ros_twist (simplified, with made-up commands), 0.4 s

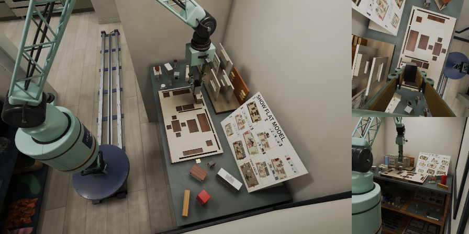R 834 28 214, -1 -6 -100, -100 -4 2, 36. Base. Camera 540 -605 949, 14 52 -84, 96 -28 -1

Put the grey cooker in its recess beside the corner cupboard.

twist: {linear: {x: 0.077, y: 0.123, z: -0.110}, angular: {x: -0.02, y: 0.00, z: -0.24}}
gripper: {position: 0.027}
cmd_vel: {linear: {x: 0.000, y: 0.000}, angular: {z: 0.000}}
